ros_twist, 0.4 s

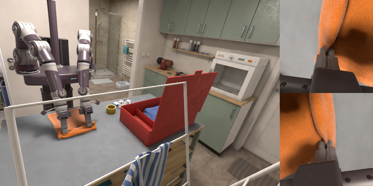R 454 -68 873, 44 0 -90, 90 0 44, 5. L 457 74 873, 43 0 -90, -90 -1 -43, 6. Base. Camera 1230 -202 1462, -70 61 -38, 61 78 13

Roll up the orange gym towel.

right_twist: {linear: {x: -0.004, y: -0.002, z: 0.000}, angular: {x: 0.01, y: -0.04, z: 0.00}}
right_gripper: {position: 0.000}
left_twist: {linear: {x: -0.004, y: 0.001, z: 0.000}, angular: {x: 0.01, y: -0.04, z: 0.00}}
left_gripper: {position: 0.006}
cmd_vel: {linear: {x: 0.000, y: 0.000}, angular: {z: 0.000}}
